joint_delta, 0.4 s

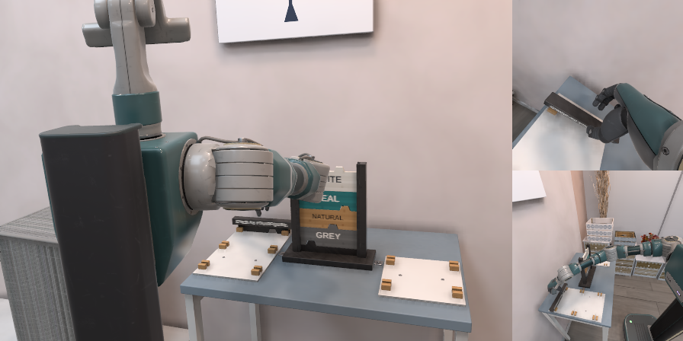R joints 73 15 -74 56 41 -65 54, 752 -49 886, 0 0 -100, 99 -14 0, 40, tips 15 19 125, 24 74 125, 6 74 126, -10 40 66, -21 39 59. Torso joints 682. Base. Camera -635 -345 1371, 95 21 -24, 20 -98 -6

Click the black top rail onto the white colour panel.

R471492496479480533507484t500508500i500492500m500490500r500500500l500500500
